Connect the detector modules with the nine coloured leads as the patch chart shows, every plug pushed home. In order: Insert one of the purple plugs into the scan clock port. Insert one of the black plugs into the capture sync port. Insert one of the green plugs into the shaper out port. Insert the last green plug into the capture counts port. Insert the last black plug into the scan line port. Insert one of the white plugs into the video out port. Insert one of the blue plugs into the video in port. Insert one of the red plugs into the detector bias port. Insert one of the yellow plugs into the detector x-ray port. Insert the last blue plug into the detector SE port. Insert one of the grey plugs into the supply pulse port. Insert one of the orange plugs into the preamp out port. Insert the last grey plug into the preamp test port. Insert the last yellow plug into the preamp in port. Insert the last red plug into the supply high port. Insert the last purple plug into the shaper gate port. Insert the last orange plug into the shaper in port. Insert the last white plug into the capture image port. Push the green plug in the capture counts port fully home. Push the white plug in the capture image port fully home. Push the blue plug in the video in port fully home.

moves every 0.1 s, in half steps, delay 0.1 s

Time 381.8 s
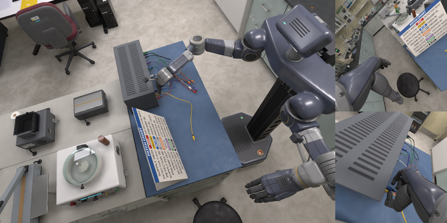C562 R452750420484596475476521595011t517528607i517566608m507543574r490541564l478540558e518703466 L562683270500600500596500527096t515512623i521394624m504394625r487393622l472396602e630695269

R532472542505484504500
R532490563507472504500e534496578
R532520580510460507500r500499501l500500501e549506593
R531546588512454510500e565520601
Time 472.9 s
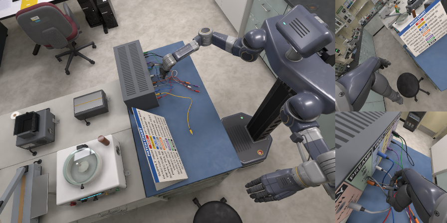C562 R455763457483595476480521596000t517535606i521555608m506545562r490543555l478542550e532712490 L562683270500600500596500527096t515512623i521394624m504394625r487393622l472396602e630695269

R475498493503512497500
R490498497
hold
hold
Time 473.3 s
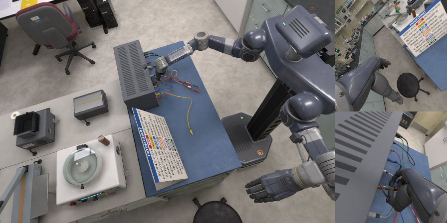C562 R449763455485597479489520597000t517535606i521555608m506545562r490543555l478542550e526711482 L562683270500600500596500527096t515512623i521394624m504394625r487393622l472396602e630695269

hold
R486500498
R473502494e485490473
R475500493
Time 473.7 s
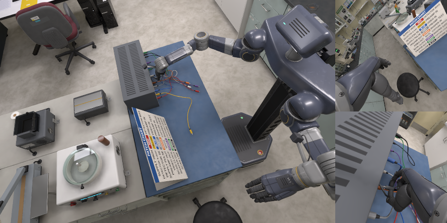C562 R448763455485597479489520597000t517535606i521555608m506545562r490543555l478542550e525711481 L562683270500600500596500527096t515512623i521394624m504394625r487393622l472396602e630695269

R485498496
R490498497
R492498498
R493498496
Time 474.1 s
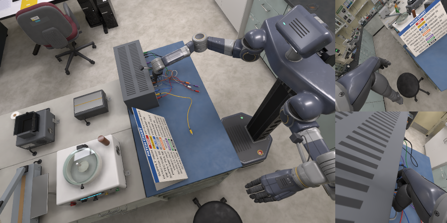C562 R443763453485597479489520597000t517535606i521555608m506545562r490543555l478542550e523709477 L562683270500600500596500527096t515512623i521394624m504394625r487393622l472396602e630695269

R491498493t502511495i500489494
R490498491t502513493i500487492
R490498491t503514492i501486491
R488500490t504516491i503484490
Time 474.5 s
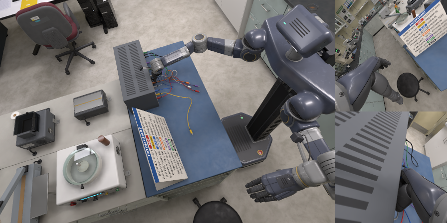C562 R442762453485597479490520598000t515535606i519556608m506545562r490543555l478542550e522709474 L562683270500600500596500527096t515512623i521394624m504394625r487393622l472396602e630695269

R488500490t505517490i503483489
R486500490t505518490i503482488
R484500489i504482488
hold
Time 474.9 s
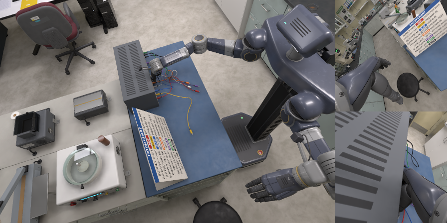C562 R441762453485597479490519598000t514536606i519556608m506545562r490543555l478542550e521709473 L563682270500600500596500527096t515512623i521394624m504394625r487393622l472396602e630695269

hold
hold
hold
R502500499
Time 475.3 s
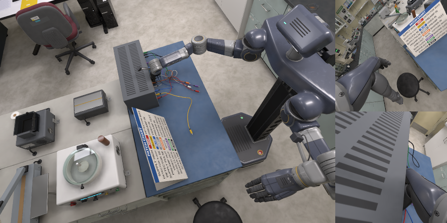C562 R440763452485597479490519598000t514536605i519556608m506545562r490543555l478542550e521709472 L562682270500600500596500527096t515512623i521394624m504394625r487393622l472396602e630695269

R511500505
R511500505
Rt504516490i503483489
Rt504514492i503486491
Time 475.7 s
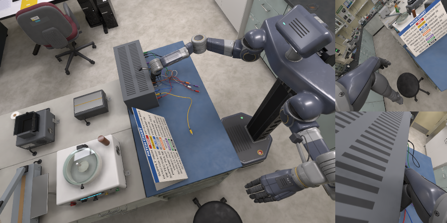C562 R441763452484596479489520597000t516536606i519556608m506545562r490543555l478542550e522709474 L562683270500600500596500527096t515512623i521394624m504394625r487393622l472396602e630695269

Rt504516491i503484490
Rl500500501
Rt503511494i502489493m500500503r500499502l501499502
Rt502502498i500501497m500498507r500498506l501497504
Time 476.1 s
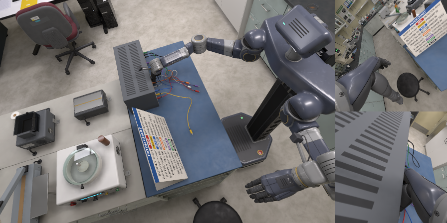C562 R441763452485596479489520597000t516535606i519555608m506545562r490543555l478542550e522709474 L562683270500600500596500527096t515512623i521394624m504394625r487393622l472396602e630695269

Rt501494500i499509499m500499507r500499506l501499505
Rt500493500i497510500m500500506r500498508l501498507
Rt500492501i498510501m500500506
Ri499504501
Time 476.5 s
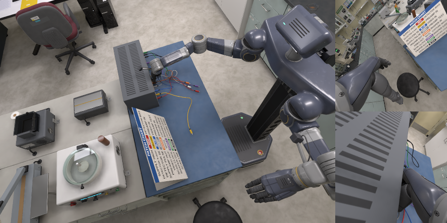C562 R442763453485597479489520597007t517531606i518563607m506544570r490541562l479540556e522710474 L562683270500600500596500527096t515512623i521394624m504394625r487393622l472396602e630695269

Ri500501500l500500501
R502498501i500499500
R508492502i500499500
R512484503i500499500
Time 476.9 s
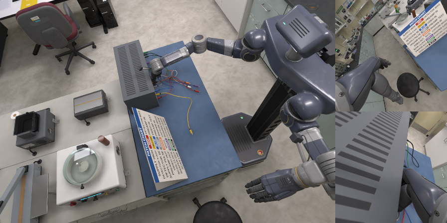C562 R442763453485597479489520597014t517526607i517567608m506543574r490540566l479539559e522710475 L562683270500600500596500527096t515512623i521394624m504394625r487393622l472396602e630695269

R519474505t500501500
R523468508
R521472508
R515480504t500501500
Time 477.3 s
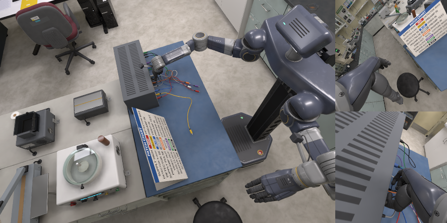C562 R445758454484597479489519597013t517527607i517566608m506543574r490540566l479539559e523708478 L562683270500600500596500527096t515512623i521394624m504394625r487393622l472396602e630695269

R508488502t500501500e503488505
hold
hold
hold
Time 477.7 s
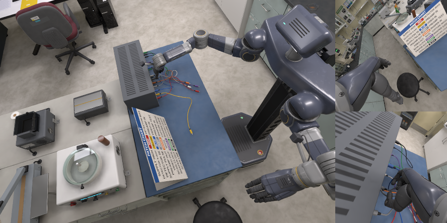C562 R447755454484596479489520597012t517528607i517566608m506543574r490540566l479539559e524706480 L562683270500600500596500527096t515512623i521394624m504394625r487393622l472396602e630695269

R509494490500496500500
R517486476500488500500
R530474452501476502500
R542464431503466503500
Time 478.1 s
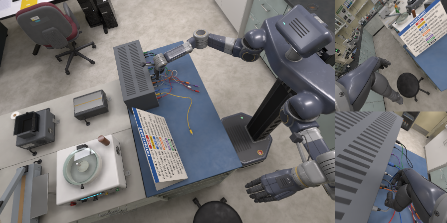C562 R448754452486597478485520597012t517528607i517566608m506543574r490540566l479539559e524706481 L562683270500600500596500527096t515512623i521394624m504394625r487393622l472396602e630695269

R553458415505454504500e504484507
R558458404505444505500e501476504
R559470400503438505500e500484500
R560488398503436505500e497498495
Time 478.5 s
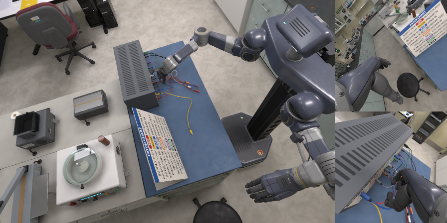C562 R459745433489597477453515587012t517528607i517566608m506543574r490540566l479539559e525702483 L562683270500600500596500527096t515512623i521394624m504394625r487393622l472396602e630695269

R560510398502436507500e497510495
R562532399502438507500e494520490
R560540398500438506500e491526481
R560544398498438508500e491528479
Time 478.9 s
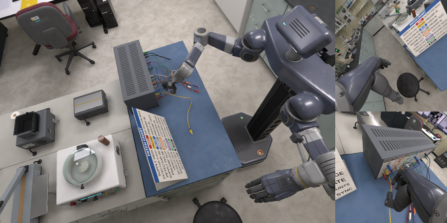C562 R472747411496597477417510555012t517528607i517566608m506543574r490540566l479539559e525704481 L562683270500600500596500527096t515512623i521394624m504394625r487393622l472396602e630695269

R560548398498438508500e491530479
R559548400498438508500e491530474
R559548400496440507500e490534468
R556548404496444507500e489532464
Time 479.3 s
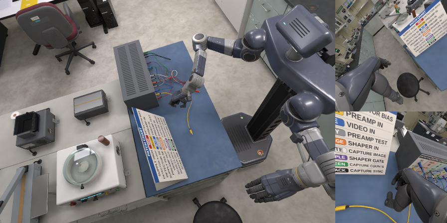C562 R486758388502597476401505511012t517528607i517566608m506543574r490540566l479539559e522710476 L562683270500600500596500527096t515512623i521394624m504394625r487393622l472396602e630695269

R552544411496454505500e488528455
R547538422497466503500e488524453
R534526445498482501500e492520462
R521516469498494501500e495512474
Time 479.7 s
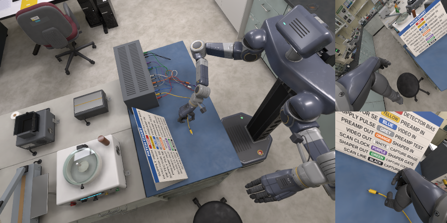C562 R497767367507597476403501475012t517528607i517566608m506543574r490540566l479539559e520716466 L562683270500600500596500527096t515512623i521394624m504394625r487393622l472396602e630695269

R510506486
hold
hold
hold
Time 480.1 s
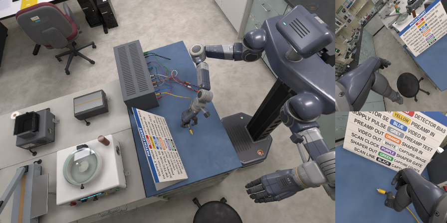C562 R500770363507597475404500472012t517528607i517566608m506543574r490540566l479539559e519717462 L562683270500600500596500527096t515512623i521394624m504394625r487393622l472396602e630695269

R501500502
hold
R502508501500498500500
R501522496500494500500
R502538492500492500500
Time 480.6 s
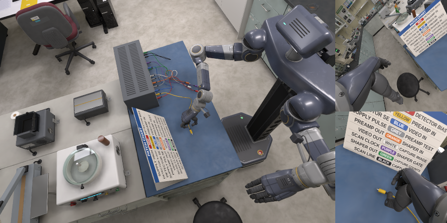C562 R500771362508597475404500471012t517528607i517566608m506543574r490540566l479539559e519718462 L562683270500600500596500527096t515512623i521394624m504394625r487393622l472396602e630695269

R505546489500492500500
R505546489498494499500e503520488
R504538493
R503526497
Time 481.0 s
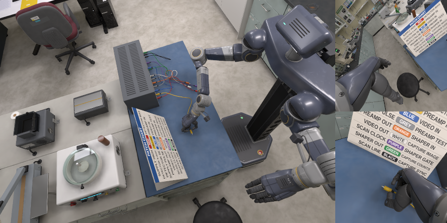C562 R501781360509596475406501466012t517528607i517566608m506543574r490540566l479539559e520722460 L562683270500600500596500527096t515512623i521394624m504394625r487393622l472396602e630695269

R502516499
R501508502
hold
hold
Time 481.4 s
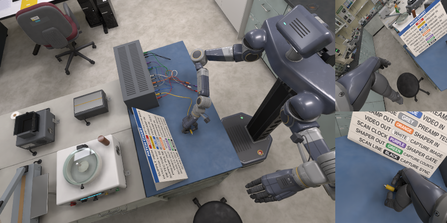C562 R501784359509596475406500466011t518528606i517566608m506543574r490540566l479539559e521725460 L563683270500600500596500527096t515512623i521394624m504394625r487393622l472396602e630695269

Rt500503500i500496500
Rt500504500i501495500
hold
Rt500503500i501495500
Ri500496501
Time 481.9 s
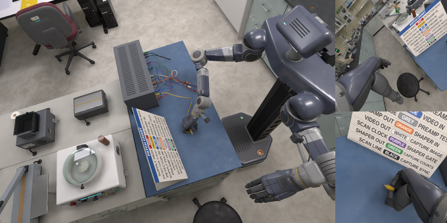C562 R501784359509596475406500466006t518531606i518561607m506543574r490540566l479539559e521725460 L562683270500600500596500527096t515512623i521394624m504394625r487393622l472396602e630695269

Rt500502501i500496501
Rt499503501i500496501
R501504502t500502499i500498499
Rt501508495i502492494m500500498r500501498l500501498
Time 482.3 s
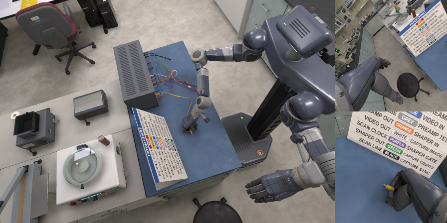C562 R501784359509596475406500466002t518533606i518558608m506543574r490540566l479539559e521725460 L562683270500600500596500527096t515512623i521394624m504394625r487393622l472396602e630695269

Rt502515491i503486490m500500497r500500497l501500497
Rt502516491i503485490m500500497l501500497
Rt502516492i503485491m500500497r500500497l501501497
Ri503485492m500500497r500500497l501501498
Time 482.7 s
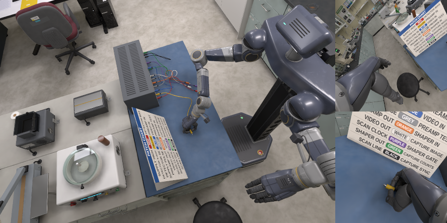C562 R501784359509596475406500466000t518535604i519556606m507543571r490540563l479539557e521725460 L562683270500600500596500527096t515512623i521394624m504394625r487393622l472396602e630695269

Rm500500497l500500498
Rm500500497r500501497l500500498
R503500503
R503492503i503485491m500500497r500501497l500501498
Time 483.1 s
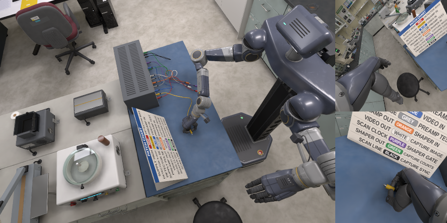C562 R501784359509596475406500466000t518535605i519556607m507543568r490540560l479540554e521725460 L562683270500600500596500527096t515512623i521394624m504394625r487393622l472396602e630695269

R501478504
R499454510500502500500t502514493i503486492m500500497r500501498l500501498
R500436521500506500500t501510495i502490494m500501498r500501498e493464517
R502428544501514498500t500506497i501493497m500501498l500501499e496458528
